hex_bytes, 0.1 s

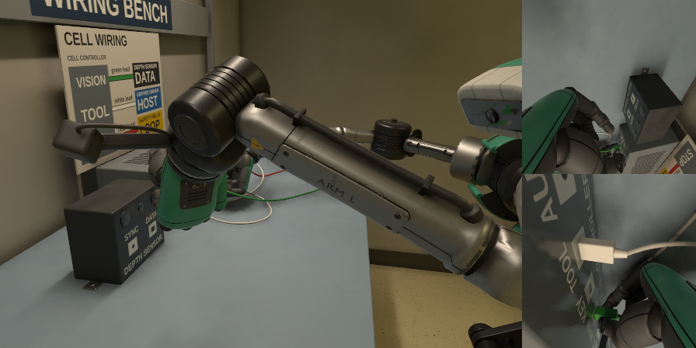R -138 316 881, -78 6 -62, 8 100 -1, 0, tips 14 40 123, 15 61 126, 7 45 63, -10 43 56, -22 42 51. L -128 154 461, -46 5 89, -5 -100 3, 15, tips 15 -25 124, 15 -69 126, 7 -43 74, -10 -40 66, -22 -39 60. Base. Camera 370, 0 30 95, 100 0 0

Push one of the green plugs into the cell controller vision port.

8127F880A800800800FFF800800800800800800800800800800800800800800800800800800800800800D5E800800800800800800800800800800800800800800800800800800
